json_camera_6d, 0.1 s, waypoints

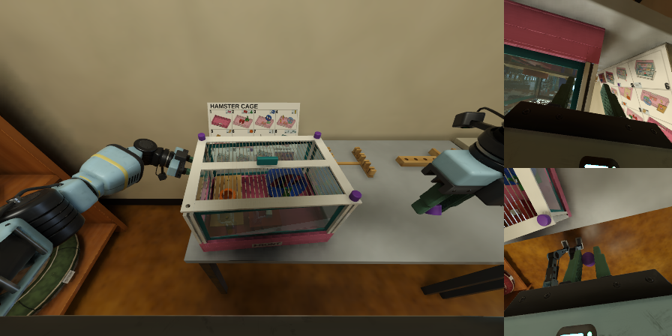R 332 72 314, 0 68 73, 100 0 1, 21. L -192 6 668, 86 30 41, -9 -71 70, 50. Base. Head 0 45. Camera 1354, 0 -71 -71
{"right": {"position": [0.332, 0.072, 0.314], "rotation": [-0.004, -0.731, 0.682, 1.000, 0.000, 0.006], "gripper": 0.021}, "left": {"position": [-0.192, 0.006, 0.668], "rotation": [-0.499, 0.643, 0.581, -0.093, -0.707, 0.702], "gripper": 0.050}, "base": [0.000, 0.000, 0.000], "head": [0.001, 0.787]}

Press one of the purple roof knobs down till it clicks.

{"right": {"position": [0.342, 0.072, 0.371], "rotation": [-0.003, -0.808, 0.589, 1.000, 0.000, 0.005], "gripper": 0.000}, "left": {"position": [-0.212, -0.022, 0.639], "rotation": [-0.509, 0.638, 0.578, -0.093, -0.708, 0.700], "gripper": 0.050}, "base": [0.000, -0.001, 0.000], "head": [-0.001, 0.787]}
